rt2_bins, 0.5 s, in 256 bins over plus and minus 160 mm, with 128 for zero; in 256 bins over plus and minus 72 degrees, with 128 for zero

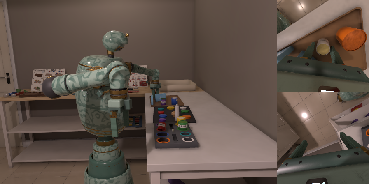R 341 -563 192, 1 0 -100, -1 100 0, 110. L 191 745 39, 0 0 -100, 42 91 -1, 51. Base. Camera 652 -1350 490, -28 94 -19, 96 28 -4

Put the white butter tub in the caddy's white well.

0 128 128 128 128 128 128 0 128 128 139 128 128 128 186 128 128 128
